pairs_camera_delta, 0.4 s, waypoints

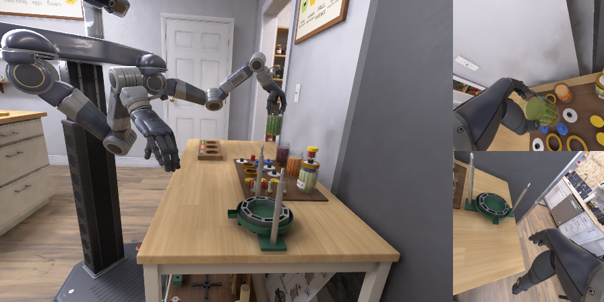R -180 25 582, -6 96 28, 82 20 -53, 96, tips 15 -12 123, 21 106 124, 4 106 125, -13 107 122, -28 104 102. L 231 -188 1009, -5 96 28, -88 9 -47, 55, tips 15 -12 125, 24 -82 126, 6 -82 125, -10 -43 56, -22 -41 51. Base. Camera 406, 5 -96 -28

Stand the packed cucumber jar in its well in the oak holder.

R: position x=+0 y=+0 z=+0 | L: position x=-92 y=-6 z=+129 rotation rx=+1.1 ry=-15.2 rz=-4.2 grip=-14 thumb thumb_x=+2 thumb_y=-35 thumb_z=-8 index index_x=-1 index_y=+18 index_z=-3 middle middle_x=+0 middle_y=+18 middle_z=-5 ring ring_x=+0 ring_y=+1 ring_z=+0 little little_x=+0 little_y=+0 little_z=+0 | base forward=+0 left=+0 turn_left=+0.0
